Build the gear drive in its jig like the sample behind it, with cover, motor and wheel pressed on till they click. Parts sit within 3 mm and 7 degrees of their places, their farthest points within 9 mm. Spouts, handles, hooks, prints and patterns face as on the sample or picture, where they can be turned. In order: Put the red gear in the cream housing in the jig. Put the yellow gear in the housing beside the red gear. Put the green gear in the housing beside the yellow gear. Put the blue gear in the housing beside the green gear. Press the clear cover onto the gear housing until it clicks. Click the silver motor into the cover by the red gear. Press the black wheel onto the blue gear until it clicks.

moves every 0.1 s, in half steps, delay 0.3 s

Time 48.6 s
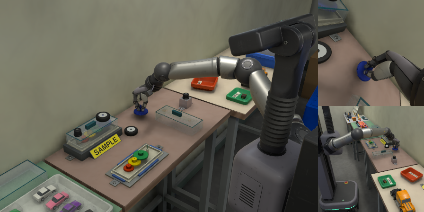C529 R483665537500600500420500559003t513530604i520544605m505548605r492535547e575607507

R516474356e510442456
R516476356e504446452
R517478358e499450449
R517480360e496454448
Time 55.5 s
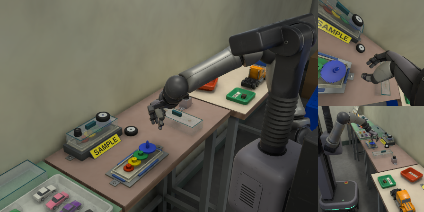C529 R500654496500600500463500593026t513520604i520559605m505558605r492534556e580583483

R536502564502550499500
R536502564502550499500e494504506
R536502564502550499500e493508509
R538504563500550500500e491510512
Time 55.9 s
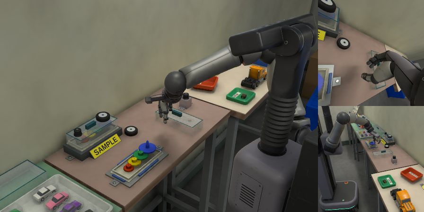C529 R507654508500600500494500600026t513520604i520559605m505558605r492534556e580583484

R538506563500550500500e489510510
R536506564500550500500e488512513
R534508560501550497500e484514514
R534508558502550499500
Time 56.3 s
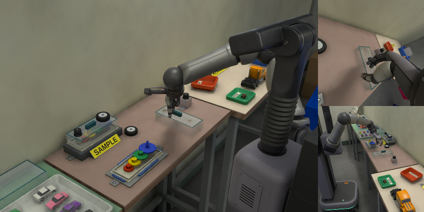C529 R512655517499600500518500598026t513520604i520559605m505558605r492534556e579584485

R528512549502550499500
R523514541500550500500
R513516525500542500500
R507516512500534500500
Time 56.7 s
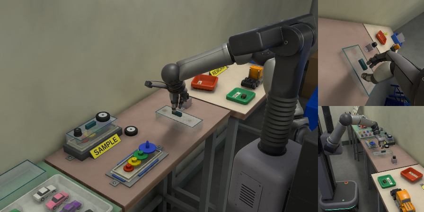C529 R517656527500600500545500589026t513520604i520559605m505558605r492534556e576587487

hold
hold
hold
hold
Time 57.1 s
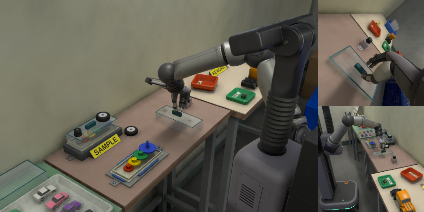C529 R519659530500600500563500578026t513520604i520559605m505558605r492534556e572589488

R501506497
R503512497500502500500
R503520497
R501522497
R501520497
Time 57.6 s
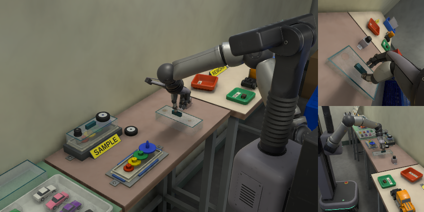C529 R519660530500600500564500577026t513520604i520559605m505558605r492534556e572589488

R499516498
hold
R499504498
hold
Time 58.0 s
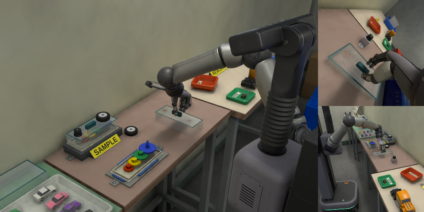C529 R520663530500600500564500577026t513520604i520559605m505558605r492534556e571590489

Rt500505500i500495500m500496500
Rm500495500
Rt500505500i500494500m500495500
Rt500504500i500494500m500495500
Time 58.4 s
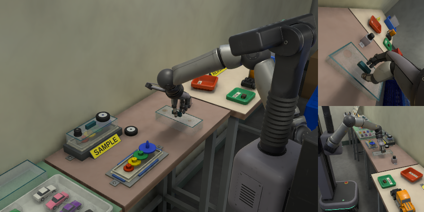C529 R520664530500600500564500577026t513520604i520558605m505558605r492534556e570590489

Rt500504500i500494500m500495500
Rt500504500i500494500m500495500
Rt500504500i500494500m500495500
Rt500499500i500499500m500494500
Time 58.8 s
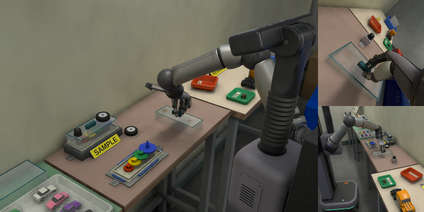C529 R520664530500600500564500577012t513526604i520550606m505551605r492534556e570590489

Rt500505499i499497499m500498499
Rt501510497i499496498m500498498r500500498
Rt501515495i499494497m500497497
Rr500500497
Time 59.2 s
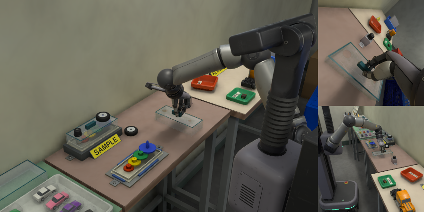C529 R520664530500600500564500577010t513525605i520548606m505547606r492534556e571590489

Rt501513496i499493497m500494497
Rr500500498
Rr500500498
hold
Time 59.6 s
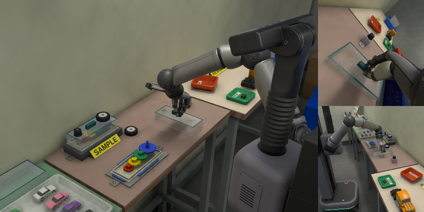C529 R520664530500600500564500577008t513528604i520548605m506549605r492534553e571590489

Ri498493498r500500498
hold
Rt502512496r500500498
R501496497
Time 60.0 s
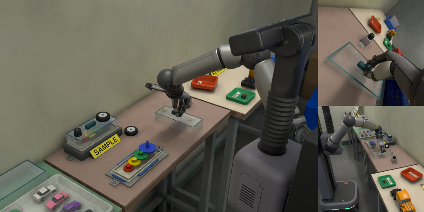C529 R520664530500600500564500577008t512528604i520548606m506549605r492534550e570590489

hold
Rr500501498
hold
hold
R500490500e506500504
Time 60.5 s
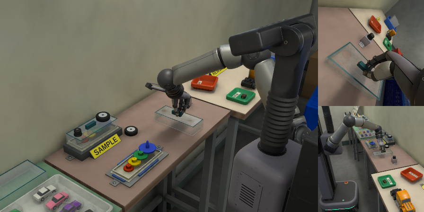C529 R520664530500600500564500577008t513528604i520548606m506548605r492534549e571590489

R499478498500496500500r499501499e509496501
R497462492502484499500e519488495
R491450482502470499500
R477446461502458499500
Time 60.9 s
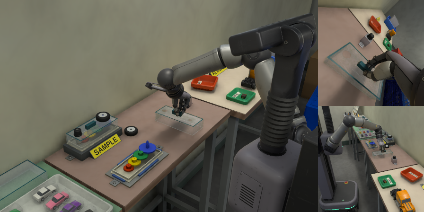C529 R520663530500600500564500577007t513528604i520548606m506548605r492535547e571590489

R466446442500454500500
R456454426500452500500
R451460418500452500500e509480473
R448466415500450500500e506484476
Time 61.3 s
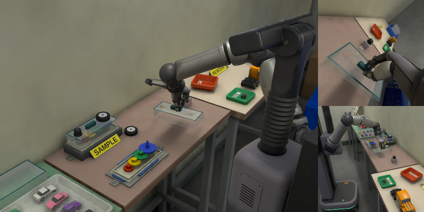C529 R516654524500600500545500589007t513528604i520548606m506548605r491536546e575586486

R448470415500450500500e503486480
R447474413500450500500e499488479
R449476412500452500500e496490478
R446478411500452500500e494492479
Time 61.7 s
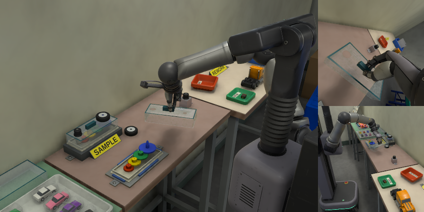C529 R509649512500600500522500598007t513528604i520548606m506548605r491536546e576583482

R447478413500452500500e491494482
R447480413500450500500e490494484
R447480413501450502500e488496485
R448482410501450502500e486498484
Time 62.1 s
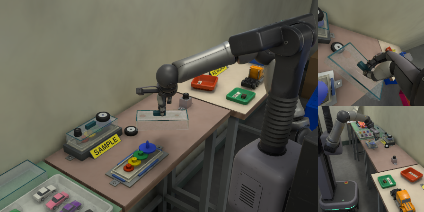C529 R501646498500600501495499600007t513528604i520548606m506548605r491536546e575582478

R446486411500452500500e482502485
R446492411500452500500e476504487
R447504413500452500500
R455522423498450501500
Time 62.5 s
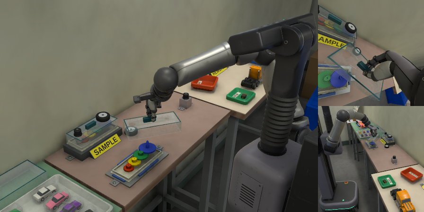C529 R492643484499600501468499595007t513528604i520548606m506548605r491536546e573581475

R462542435500450500500
R476554458500450500500
R487558477500452500500
R497548491498458501500e502516535
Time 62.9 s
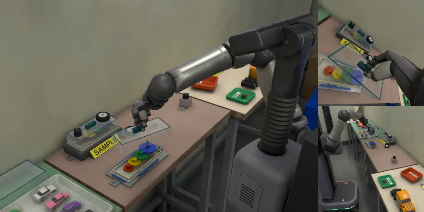C529 R484645471499600501443499582007t513528604i520548606m506548605r491536546e568582474

R501536496499468503500e505514532
R499520498499480503500
hold
R500502500500496500500
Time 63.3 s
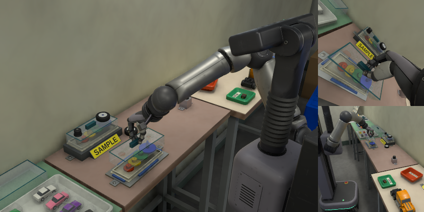C529 R483654468499600500425499566007t513528604i520548606m506548605r491536546e568585479

Rt503513496
hold
hold
hold
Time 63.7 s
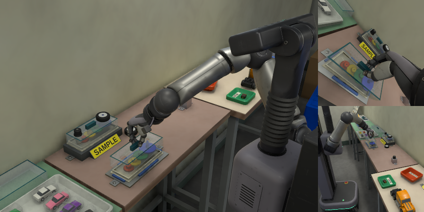C529 R483655468499600500422499562007t513528604i520548606m506548605r491536546e568585480

hold
hold
R500500500
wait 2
R500500500500498500500
R500502500499494503500
R500506500499492503500
